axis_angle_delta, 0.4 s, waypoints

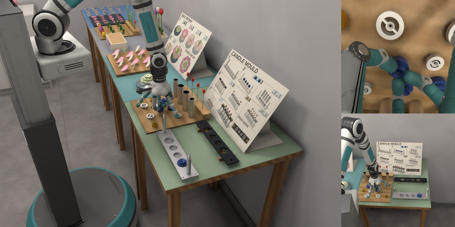R 416 -209 32, 0 -1 -100, 87 50 0, 16, tips 0 -16 132, 102 -33 138, 9 13 132, -9 13 132, -102 -33 138. Camera -177 -1219 799, 45 69 -56, 84 -54 0

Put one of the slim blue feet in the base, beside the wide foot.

position: -1.2 -3.7 7.5; gripper: 0.1; thumb: 0.0 0.5 -0.3; index: -1.1 0.3 0.6; middle: -0.3 -0.4 -0.2; ring: 0.3 -0.4 -0.2; little: 1.1 0.3 0.6
